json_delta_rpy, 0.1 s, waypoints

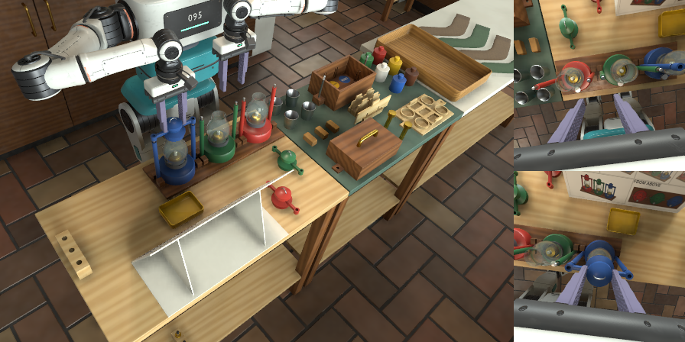R 325 -197 214, 0 0 -100, -1 -100 0, 51. L 280 50 227, 0 0 -100, 0 -100 0, 62. Base. Camera 1107 -633 1059, -45 47 -76, 63 77 10

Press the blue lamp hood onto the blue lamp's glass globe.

{"right": {"position": {"x": 0.0, "y": 0.0, "z": -10.0}, "rotation": {"roll": 0.0, "pitch": 0.0, "yaw": -0.5}, "grip": 0.35}, "left": {"position": {"x": 0.6, "y": -0.7, "z": 0.4}, "rotation": {"roll": 0.2, "pitch": -0.4, "yaw": 0.2}}, "base": {"forward": 0.3, "left": 0.0, "turn_left": 0.0}}
